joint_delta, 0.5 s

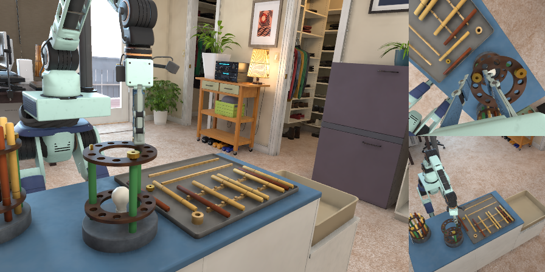R joints -1 39 -3 81 4 61 114, 602 3 940, -1 2 -100, 90 -44 -2, 35. Torso joints 326. Base. Camera 1232 -363 1131, -71 66 -25, 67 74 7

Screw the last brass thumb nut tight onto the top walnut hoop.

R481428512537485531455504 B500500500
